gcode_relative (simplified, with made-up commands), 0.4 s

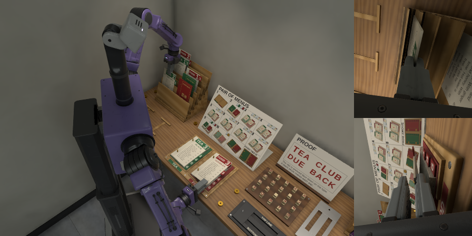R 360 -159 44, 89 46 0, 8 -16 -98, 13. L 350 550 227, -18 -9 -98, 87 45 -21, 2. Base. Camera 67 -757 1177, 17 68 -72, 97 -24 0

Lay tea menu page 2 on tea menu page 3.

T1 G91 G1 X-23.4 Y-25.0 Z13.9 A0.1 B-0.5 C-0.1 S12.9
T2 G91 G1 X10.2 Y5.1 Z89.6 A0.0 B0.0 C0.0 S0.0
